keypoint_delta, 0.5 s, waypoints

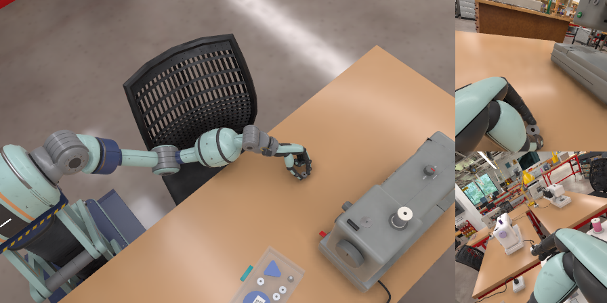R -554 743 164, 85 48 21, 20 7 -98, 96, tips 15 -12 123, 21 106 124, 4 106 125, -13 107 122. L 145 1252 582, 38 72 -59, -84 -1 -54, 6, tips 16 -32 124, 16 -61 125, 6 -44 68, -10 -40 59. Camera 1265, -7 88 47, 100 8 0

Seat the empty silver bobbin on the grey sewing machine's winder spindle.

R500470500 L500471500505500503495500497t500494498i501506498m500500499r500499499
